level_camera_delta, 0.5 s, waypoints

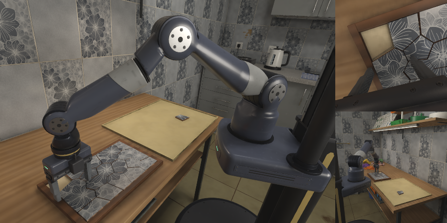R -240 447 410, 0 100 1, 55 -1 84, 84. Base. Camera 479, 3 41 91, 100 -8 0

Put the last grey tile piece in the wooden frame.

R520472530500486500497
